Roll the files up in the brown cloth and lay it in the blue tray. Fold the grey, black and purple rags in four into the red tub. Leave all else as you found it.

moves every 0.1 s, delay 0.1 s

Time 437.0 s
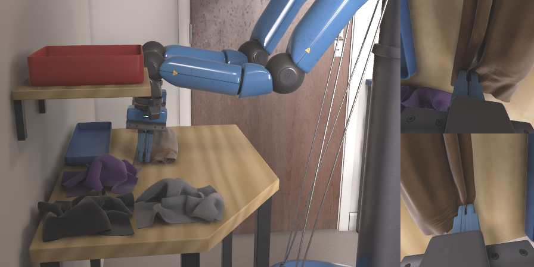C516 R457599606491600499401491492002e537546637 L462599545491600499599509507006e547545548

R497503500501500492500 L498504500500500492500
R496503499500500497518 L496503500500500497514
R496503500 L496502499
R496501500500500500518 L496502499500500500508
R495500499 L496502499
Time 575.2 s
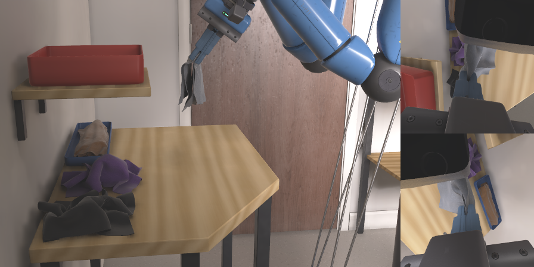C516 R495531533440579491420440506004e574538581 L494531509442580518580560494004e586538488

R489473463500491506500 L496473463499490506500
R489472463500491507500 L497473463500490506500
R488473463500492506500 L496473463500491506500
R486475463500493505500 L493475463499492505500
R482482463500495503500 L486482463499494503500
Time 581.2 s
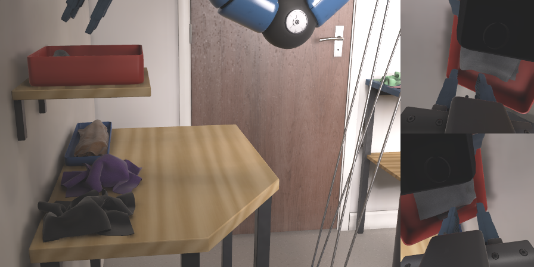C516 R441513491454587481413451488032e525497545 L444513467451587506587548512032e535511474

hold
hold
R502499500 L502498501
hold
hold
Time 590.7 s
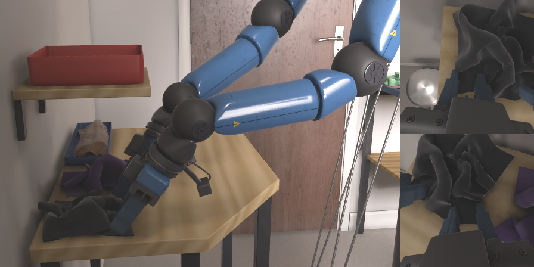C516 R458598480452577459435500576031e539513550 L460598452442581500501500600030e568533475

hold
hold
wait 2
R500503502500500499493 L501503499500500500493
R499503503 L501503497
R498503504 L500504496
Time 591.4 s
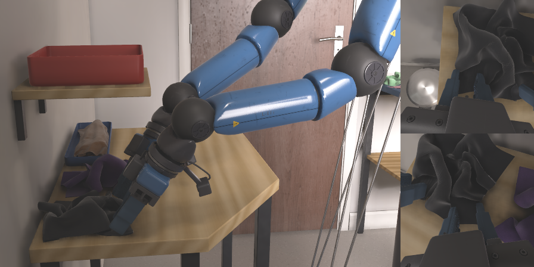C516 R458598480452577458435500576031e539514550 L460598452442581500501500600028e568533475

R498503504 L500504496500500499500
R498503504501500500493 L501504496500500499493
R498503504
R499503503500500499493 L501504498500500499495
hold
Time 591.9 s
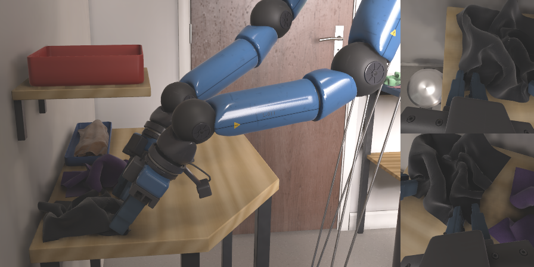C516 R457598481452577459435500576017e538514551 L460598450442581501501500600014e568533474

R500503501501500500497 L501504499500500499497
hold
R500503501501500499497 L500504500500500499497
hold
hold
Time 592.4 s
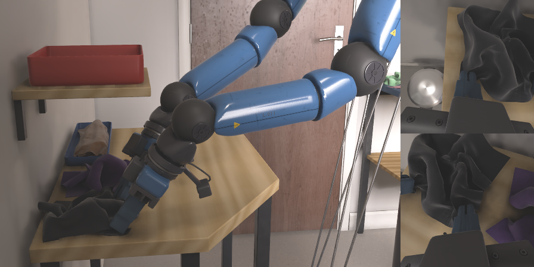C516 R457598481452577459435500576002e538514551 L460598450442581500501500600002e568533474

L501503500
R501500501 L502501500
R503497501 L503498499
R506492501 L507492497
R510487502 L511487495
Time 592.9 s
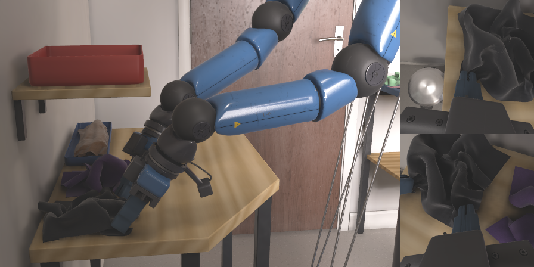C516 R458597481453578459435500576002e540516552 L461597449443582501501500600002e569533474

R512488502 L513488494
R511491502 L512491495
R506495501 L507495497
R502499500
hold
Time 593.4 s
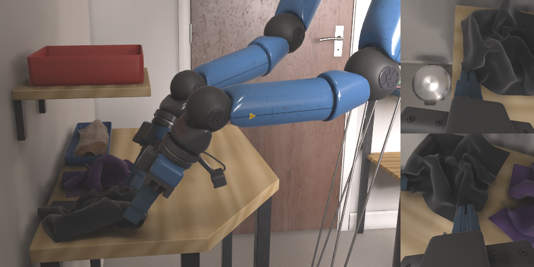C516 R463592482452578459435500576002e547523557 L467593447443582500501500600002e574535475

hold
hold
hold
R501499501 L501499501
R501499501 L501499501
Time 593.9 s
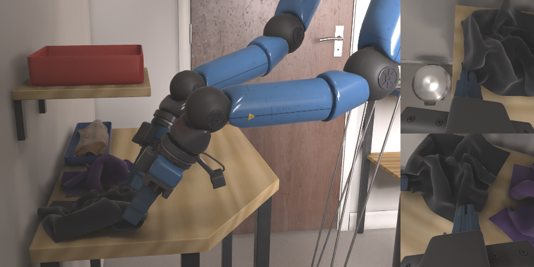C516 R462592482452578459435500576002e547523557 L466593447443582500501500600002e574535475

hold
L500499500
hold
hold
R506497501 L507497498500502500500
R513495502501500499500 L514495496500503499500
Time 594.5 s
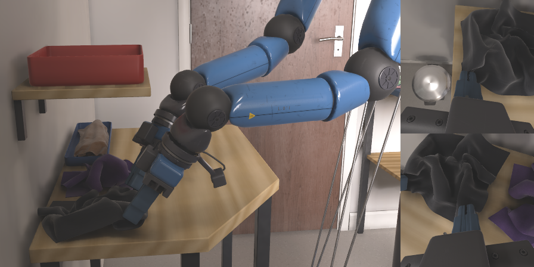C516 R463592482452578459435500576002e548523557 L467592447443582501501500600002e574535475

R520492503502499498500 L522492495500505498500
R525490503502498497500 L529490493500507497500
R527489503502498497500 L530488493500508497500
R527488504503498498500 L529488494499508498500
R526485505504497499500 L528486498498508498500
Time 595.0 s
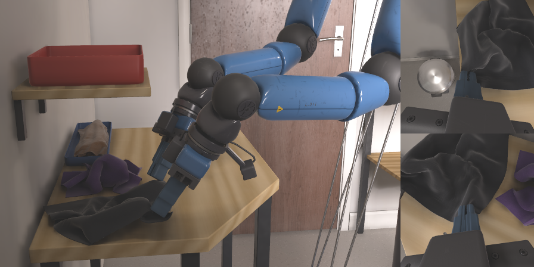C516 R475587484457581461433500574002e556529562 L480587444446584507513500599002e582537476

R526483506504496499500 L527483500498509498500
R525482507504497499500 L526482502498509498500
R525482507504497500500 L525482503498509498500
R525481507505496500500 L525480503497509498500
R524480508505496500500 L525479504496509499500
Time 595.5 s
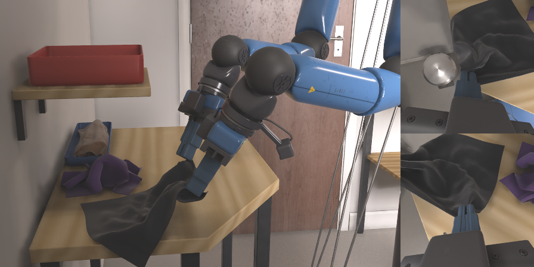C516 R490577488460585465428495569002e565534568 L495577444451586512530504595002e591539479

R521478509505497501500 L522478506496509500500
R519477510505497503500 L519477507495509501500
R518476511506497503500 L518475508494510502500
R517476512506497503500 L517475508494509502500
R513480509505497503500 L514480506495507501500
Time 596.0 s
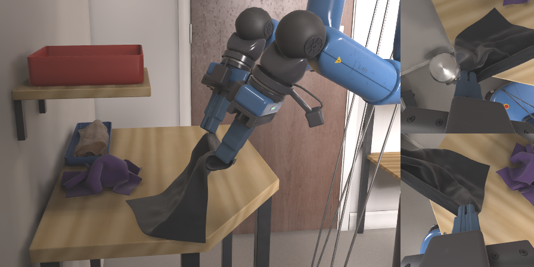C516 R501564493459586470424486564002e571536572 L507564448452587513546513588002e598539483

R509486507504498502500 L510486503496505501500
R505494505 L504493500
L500498498
L499499498499500500500
L499500498
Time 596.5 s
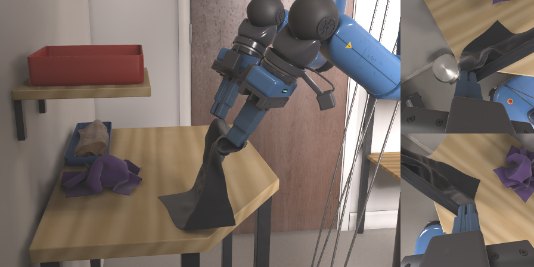C516 R505559495457586472423482561002e573536573 L511559450451587513551517584002e600539485

hold
hold
R499500501
hold
L499500497
